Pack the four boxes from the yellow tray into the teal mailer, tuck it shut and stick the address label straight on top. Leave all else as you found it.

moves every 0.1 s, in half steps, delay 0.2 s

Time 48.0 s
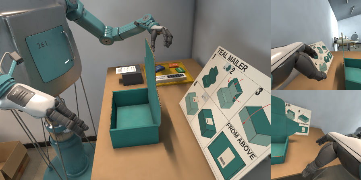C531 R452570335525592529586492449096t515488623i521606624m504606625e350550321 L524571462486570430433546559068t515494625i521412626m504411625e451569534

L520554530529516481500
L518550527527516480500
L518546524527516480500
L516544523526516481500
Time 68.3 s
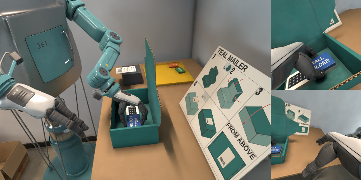C531 R452570335525592529586492449096t515488623i521606624m504606625e350550321 L489618386506596472400504491050t515488624i521423625m504422625e465562471

Lt500501500i500499500m500499500
Lt500501500i500498500m500498500
Lt500501500i500497500m500497500
L500498500t500502500i500497500m500497500
L500488500t500508500i500491500m500492500
L498472501i500490500m500491500
L495448509
L490428522500502500500t500502500i500497500e528478524
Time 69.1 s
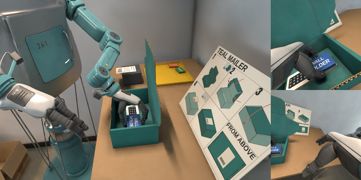C531 R452570335525592529586492449096t515488623i521606624m504606625e350550321 L489617386506596471400504491059t515492624i521417625m504417625e465562471

L478420542501504502500e534478537
L466426560504504505500e530484548
L462442576506504508500e525492557
L460460589506504510500e520496567
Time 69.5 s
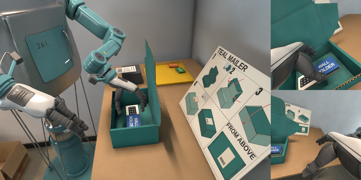C531 R452570335526592529586492450096t515488623i521606624m504606625e350550321 L486603391506596471400504493072t515497624i521410625m504410625e470558476

L462478597507504512500e513500578
L467490601506504513500e507500586
L478500605504504515500e501498598
L489508608504504515500e498494609
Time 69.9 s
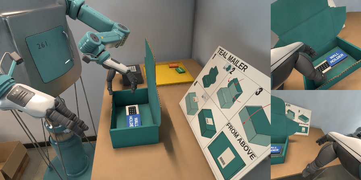C531 R452570335526592529586492450096t515488623i521606624m504606625e350550321 L478593410499597474400498496072t515497624i521410625m504410625e475557490

L504514607503504516500e490486621
L518518605500502516500e482474628
L534520602499500514500e473462627
L546522598496500514500e465452621
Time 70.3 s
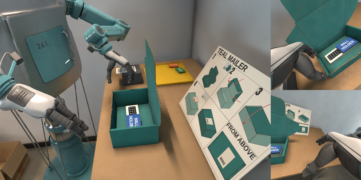C531 R452570335526592529586492450096t515488623i521606624m504606625e350550321 L475594430490597477401489499072t515497624i521410625m504410625e474556513

L558522590495500512500e462448607
L566520585492500509500e461448588
L573520580492498506500e466450571
L578518578493498504500
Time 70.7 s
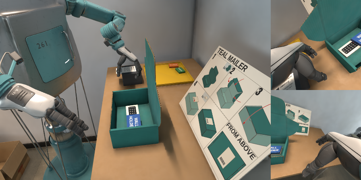C531 R452570335526592529586492450096t515488623i521606624m504606625e350550321 L484599453479594474402478500072t515497624i521410625m504410625e467546539

L582514572491498502500
L585514570491498502500
L585514570492500499500
L585510567492500496500
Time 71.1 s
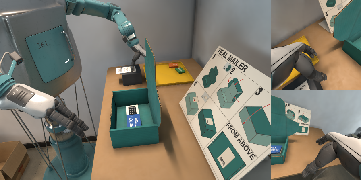C531 R452570335526592529586492449096t515488623i521606624m504606625e350550321 L501602469475592468403474500072t515497624i521410625m504410625e461537551

L584508568493498495500
L584508568495498494500
L580508571495500491500
L579506572497500490500
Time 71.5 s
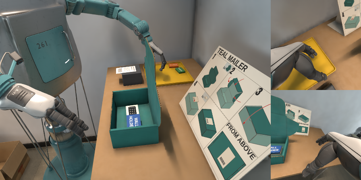C531 R452570335526592529586492449096t515488623i521606624m504606625e350550321 L517604482476590463403475502072t515497624i521410625m504410625e459534554

L574504576500500487500
L570504580500500484500
L564504585502500480500
L556502589503502479500
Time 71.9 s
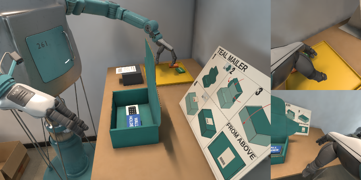C531 R452570335525592529586492449096t515488623i521606624m504606625e350550321 L537606499482590460402482502072t515497624i521410625m504410625e461535552

L543502589506502479500
L533502582509502479500
L517502561509502482500
L509500539507500489500e497496505
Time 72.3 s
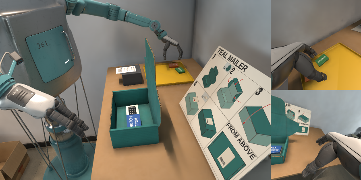C531 R452570335525592529586492449096t515488623i521606624m504606625e350550321 L548606515493592461400494503072t515497624i521410625m504410625e461538551

L505500519
L502500506502500499500
hold
hold
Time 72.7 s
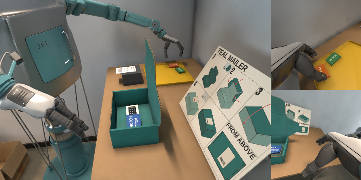C531 R452570335525592529586492449096t515488623i521606624m504606625e350550321 L552607527503594466400504503072t515497624i521410625m504410625e460538552

L498508501
L500520503
L503536503
L504546505
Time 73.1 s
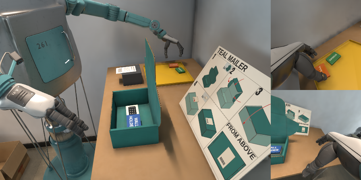C531 R452570335525592529586492449096t515488623i521606624m504606625e350550321 L552607528503594466400504504072t515497624i521410625m504410625e460538552

L501546504
L498538504
L500530503
L501526502
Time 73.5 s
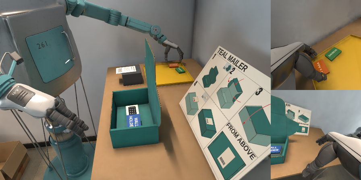C531 R452570335525592529586492449096t515488623i521606624m504606625e350550321 L553617529503594466400504504072t515497624i521410625m504410625e462544547

L502522499
L500518500
hold
hold
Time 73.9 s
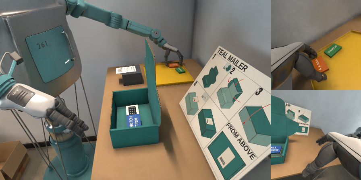C531 R452570335525592529586492449096t515488623i521606624m504606625e350550321 L553622529503594466400504504072t515497624i521410625m504410625e463548543

hold
Lt500494500i500505500m500506500
Lt500489500i500511500m500511500
Lt500488500i500512500m500512500
L500502500t500489500i500512500m500512500
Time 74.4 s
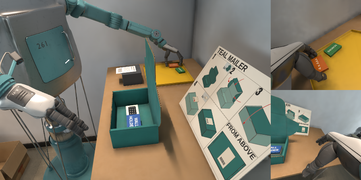C531 R452570335525592529586492449096t515488623i521606624m504606625e350550321 L553623529503594466400504504067t515495624i521412625m504413625e463549543

Lt500499500i500501500m501500500
Lt501492499i500503499m500501499
Lt501485499i500506499m500502499
Lt501483498i500508499m500504499
L499494498t500483498i500510499m500507499
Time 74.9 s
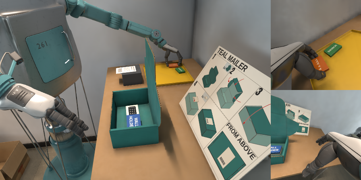C531 R452570335525592529586492449096t515488623i521606624m504606625e350550321 L553623529503594466400504503056t515490624i521419625m504418625e463549542

L497482500i500511499
L494466490497500503500m500508499
L488450471492498509500t500484498m500511498
L483444446491496518500
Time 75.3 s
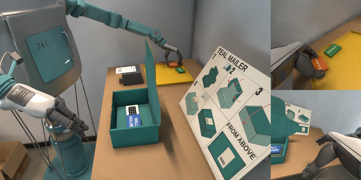C531 R452570335525592529586492449096t515488623i521606624m504606625e350550321 L552620529503594466400504504052t515487624i521423625m504417625e462548544

L478450424491494523500
L471462412492494525500e508460509
L459468411497496521500
L448472416501496517500
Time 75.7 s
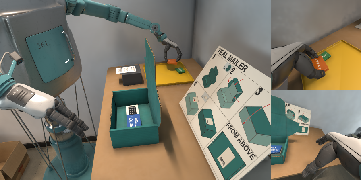C531 R452570335525592529586492449096t515488623i521606624m504606625e350550321 L548610515491591460400491501051t515487624i521424625m503418626e461539550

L437476419503496513500
L433476423506498510500
L428478427508500509500
L424480428508500506500
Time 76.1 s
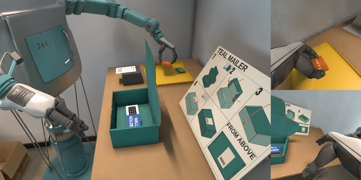C531 R452570335525592529586492449096t515488623i521606624m504606625e350550321 L537605500483591461402481498051t515487624i521424625m503418626e461533552

L422480429508500504500
L421480431510500502500
L421482431508500501500
L421484431508500501500
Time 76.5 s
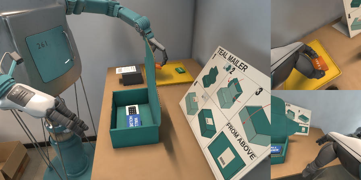C531 R452570335525592529586492449096t515488623i521606624m504606625e350550321 L519600483479593468403477496051t515487624i521424625m503418626e460532554

L421486431510502499500e524516472
L422486429510502497500
L425486427509502495500
L426490424508502494500
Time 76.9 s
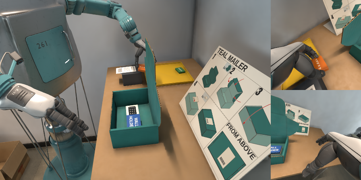C531 R452570335525592528586492449096t515488623i521606624m504606625e350550321 L501596468481595475402479494051t515487624i521424625m503418626e463535550

L427492420508500494500
L435492416506500492500e541546403
L444494411504500489500e536544391
L457498405500500487500e526542384
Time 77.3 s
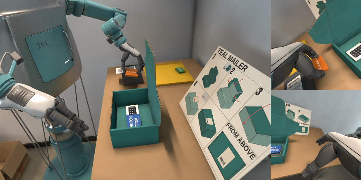C531 R452570335525592528586492449096t515488623i521606624m504606625e350550321 L486594452486597480401484494051t515487624i521424625m503418626e471544536

L469502401497500487500e514538386
L489506400493500485500e505528397
L507510400488498486500e499520412
L523512410486498486500e497514432
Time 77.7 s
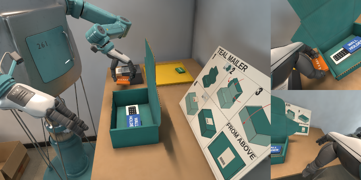C531 R452570335525592528586492449096t515488623i521606624m504606625e350550321 L478594434494598480400493493051t515487624i521424625m503418626e476553512

L535514421484498487500e496510451
L536514441485498492500
L529510463491500495500
L517506480495500497500
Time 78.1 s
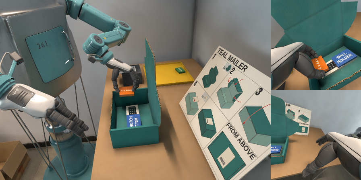C531 R452570335525592529586492449096t515488623i521606624m504606625e350550321 L483596412505595470400503492051t515487624i521424625m503418626e476556496

L509502492496500498500
hold
hold
hold
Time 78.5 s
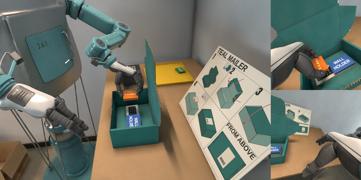C531 R452570335525592529586492449096t515488623i521606624m504606625e350550321 L487598408507594467400504491051t515487624i521424625m503418626e475557493

hold
L500512500i499506499m502511497
L501528502
L501550502
L503564503e487520503
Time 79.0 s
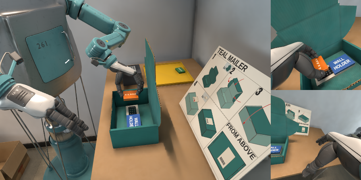C531 R452570335525592529586492449096t515488623i521606624m504606625e350550321 L487598408507594466400504491051t515487624i521424625m504418625e475557494

L501568502e486518502
L501558502e486518502
L500544500e489514499
L500528500
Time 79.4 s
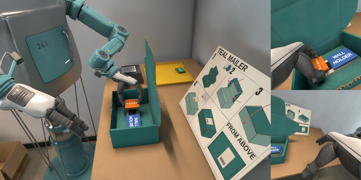C531 R452570335525592529586492449096t515488623i521606624m504606625e350550321 L487611409507594467400504491051t515487624i521424625m505418625e472561494

L500514500
hold
hold
L500504500t500487499i500505500m500508499
